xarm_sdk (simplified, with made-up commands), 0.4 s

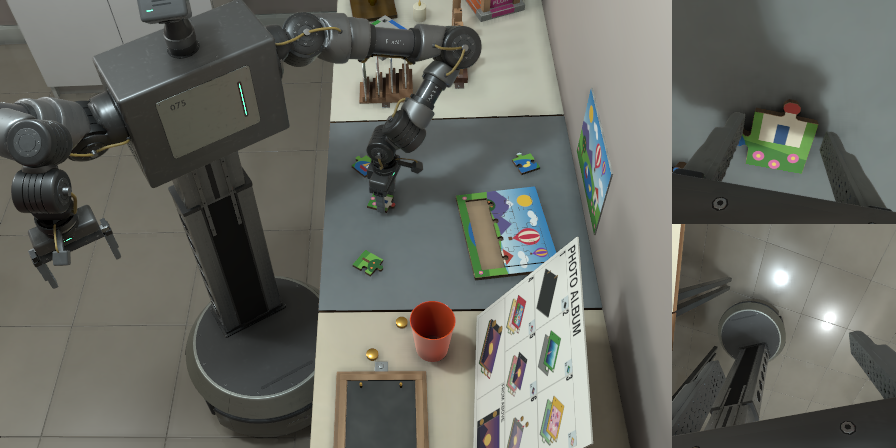R 413 -367 1418, 0 0 -100, 0 -100 0, 110. L 207 384 921, 0 0 -100, 62 -79 0, 68. Base. Camera 1416 -296 2557, -57 25 -78, 49 87 -8
right.set_servo_cartesian([413.4, -366.7, 1418.3, 180.0, 0.0, 0.0])
right.set_gripper_position(850)
left.set_servo_cartesian([207.2, 383.6, 920.7, 179.9, 0.1, 38.0])
left.set_gripper_position(522)
base.move(0.0, 0.0, 0.0)

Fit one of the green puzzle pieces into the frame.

right.set_servo_cartesian([413.6, -366.6, 1418.4, 180.0, 0.0, 0.0])
left.set_servo_cartesian([207.6, 382.7, 912.5, 179.9, 0.1, 38.0])
left.set_gripper_position(398)
